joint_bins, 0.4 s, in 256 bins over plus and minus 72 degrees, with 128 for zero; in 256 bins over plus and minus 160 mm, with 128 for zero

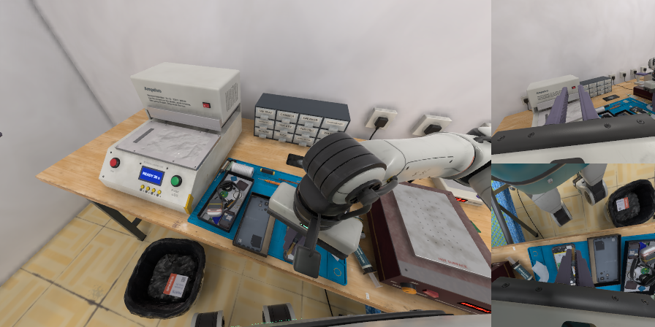R joints 80 37 -77 140 -90 100 -37, 263 -120 93, 0 0 -100, 66 76 0, 9. L joints 57 129 -71 126 30 47 -115, 377 345 354, 73 -68 1, -68 -73 0, 24. Torso joints 262. Base. Head -5 46. Camera 150 -7 482, 70 -6 -72, -9 -100 0

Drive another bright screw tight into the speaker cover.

127 128 129 128 128 129 218 0 128 128 128 128 128 128 128 48 128 128 128 128 128 128
